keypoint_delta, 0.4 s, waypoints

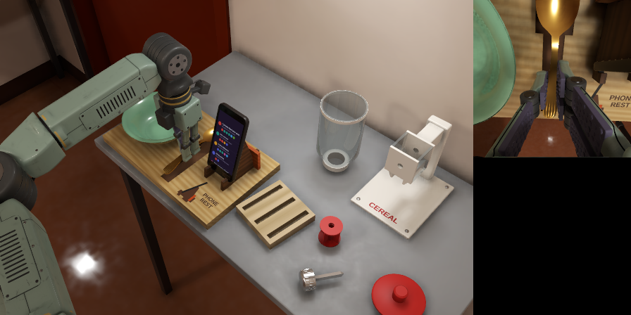R -147 791 739, 2 100 0, 74 -2 -67, 10. Base. Camera 853, -4 74 67, 100 5 0

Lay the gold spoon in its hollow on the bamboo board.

R501510501507500493493501505 B500500500
